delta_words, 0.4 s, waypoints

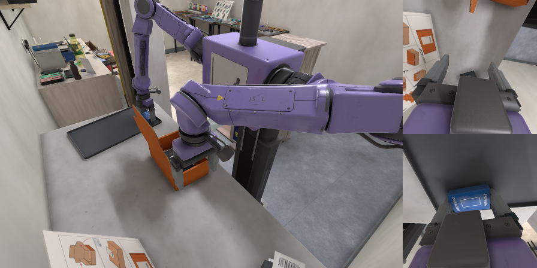R -308 648 965, 0 100 0, -75 0 66, 85. L -13 412 343, 1 100 -1, 82 0 57, 94. Base. Camera 1465, 0 63 78, 100 0 0

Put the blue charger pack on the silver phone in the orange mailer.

R right 0 tipaway 0 close 5 L right 0 B500500500
